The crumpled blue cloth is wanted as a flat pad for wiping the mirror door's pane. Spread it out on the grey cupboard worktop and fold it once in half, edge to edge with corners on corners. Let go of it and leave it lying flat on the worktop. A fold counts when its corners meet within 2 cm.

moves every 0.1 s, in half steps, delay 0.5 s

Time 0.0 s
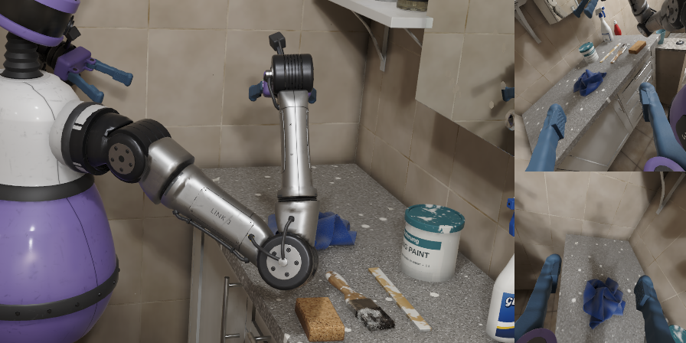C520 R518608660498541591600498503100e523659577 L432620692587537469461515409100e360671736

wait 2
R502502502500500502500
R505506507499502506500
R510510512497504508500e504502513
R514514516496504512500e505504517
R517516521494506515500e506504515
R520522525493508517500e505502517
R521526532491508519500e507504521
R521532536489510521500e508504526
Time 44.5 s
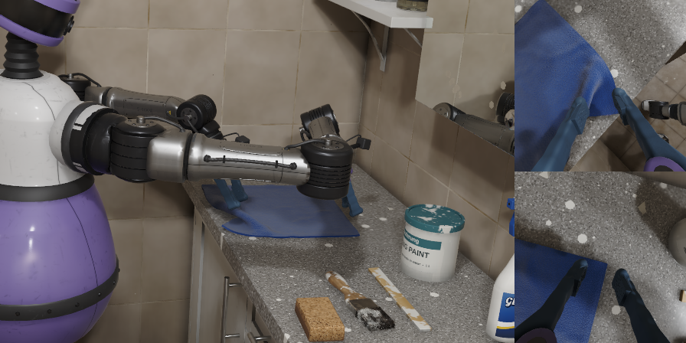C520 R564679694543590510523500403037e537627608 L500679690547587485469500405034e399635727

R498534500 L498532498
R500520500 L500520500
R500508498500500500497
hold
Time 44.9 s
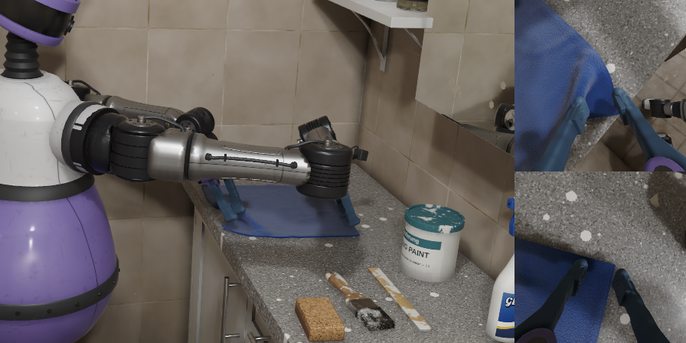C520 R564688696543590510523500403037e537629611 L499688690547587483466500406034e399640727

hold
hold
hold
hold
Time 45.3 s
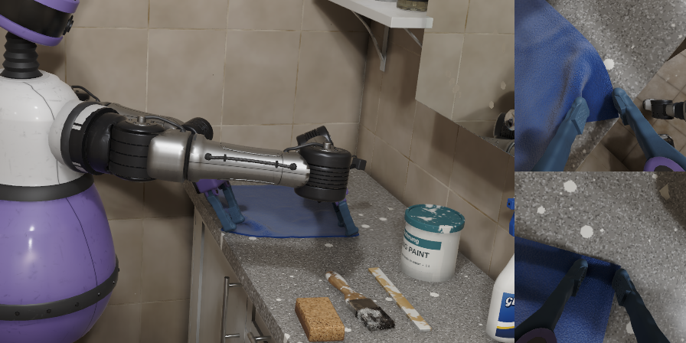C520 R563692696543590510523500403037e537630611 L499692689547587483466500406034e398642726

R499508504500500500490 L500508500498500500490
R498508510500500500490 L500508500498500500490
R500508512498500502490 L500508498500500502490
R500508514500500502490 L501510496
R498508512500500500493 L499508496500500502490
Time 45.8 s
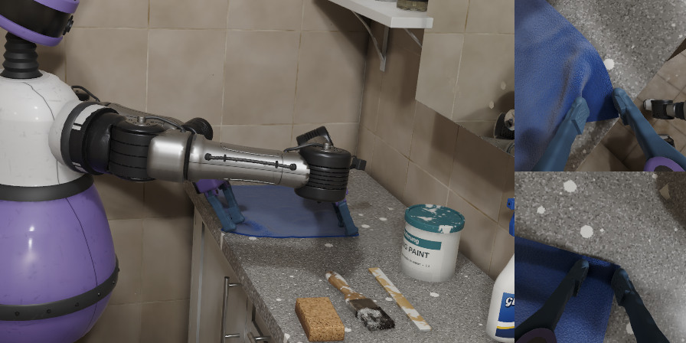C520 R563692696543590510523500403034e537630611 L499692689547587484466500406034e398642726

R498508512500500500493 L499508496498502502490
R501506508 L499508496498500502493
R501506506 L499508496500500502493
L499506496500500502495
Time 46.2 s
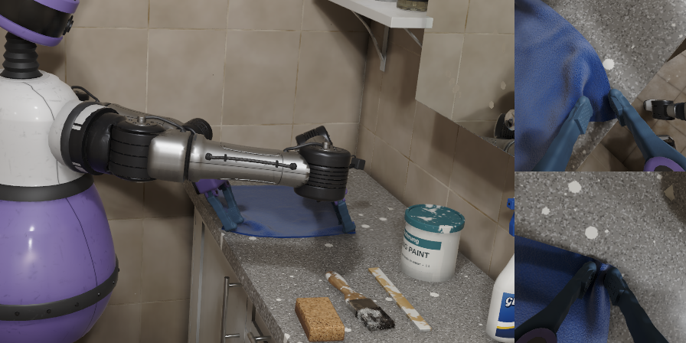C520 R563692699543590511523501403009e537631614 L499692689548586484466501406020e398642726

R500506502 L499504496500498502500
R500502502 L499496494498486500500
R500498502 L497488493498472498500
R500494502 L497484493500466498500
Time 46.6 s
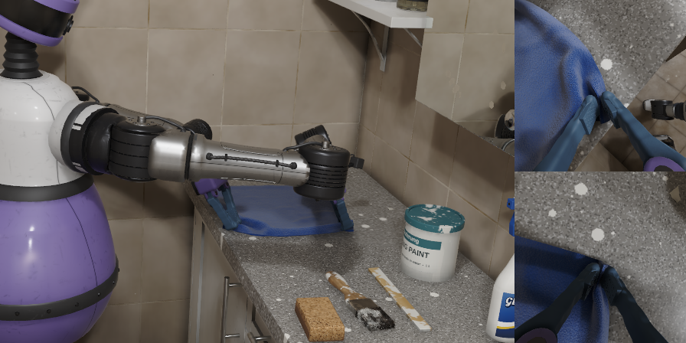C520 R563692700543590511523501403005e537631615 L499692688547586483466500406006e398643726

R500492500 L495482491500466498500
R502490500 L491484491500466498500
R502490500 L487486492500466498500
R500490500 L485490492498466498500
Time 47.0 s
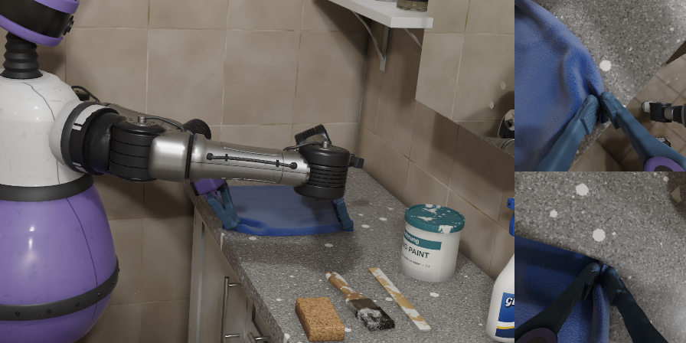C520 R563692701543590510523500403005e537631616 L498691687549586488476500403003e398642727

R500492500 L485496492498468498500
L491498495500480500500
R500498500 L496500497
hold
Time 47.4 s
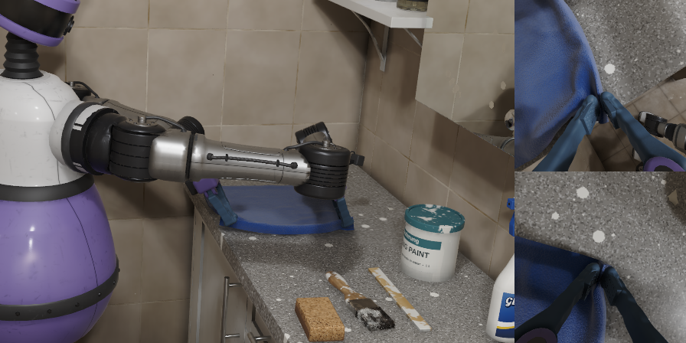C520 R563690701543590510523501403005e537630615 L496687685553585503505500400003e399639726

L498500500500500500500
hold
hold
hold
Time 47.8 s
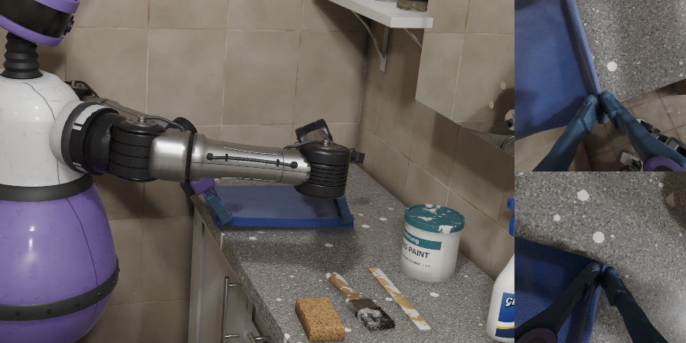C520 R563689701542590511523501403005e537630615 L495687684552585509517500402003e400639725

hold
hold
hold
hold
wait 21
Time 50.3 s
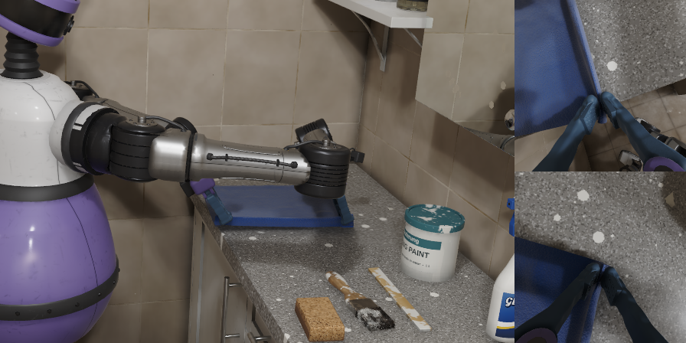C520 R563689701542590510523501403005e537630615 L494687684552585509517500401003e400639725

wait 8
R501498504 L500498502
R499482520500498498500 L497484522500498502500
R494464540501496496500 L491470545499496504500
R491454559501496494500 L488460565499496506500
R489456571501496492500 L486458579497496506500
R489464581501496492500 L486468589497496508500
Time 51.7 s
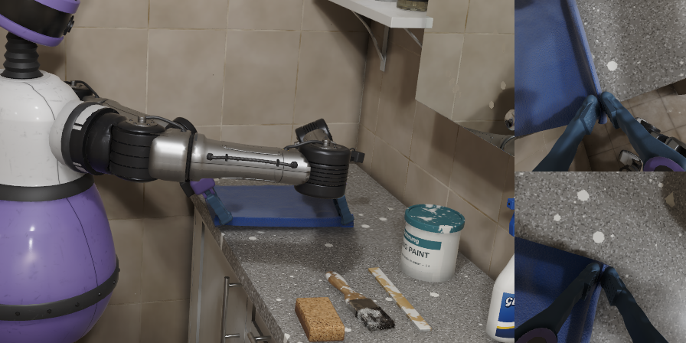C520 R563689701542590510523501403005e537630616 L494687684552585509517500401003e400639725

R488476587503494492500e482486578 L484484593499496508500
R486490587504494490500 L483496595499496508500
R487500581504496490500 L484504593499494506500
R488510575503496492500 L486512579499496506500
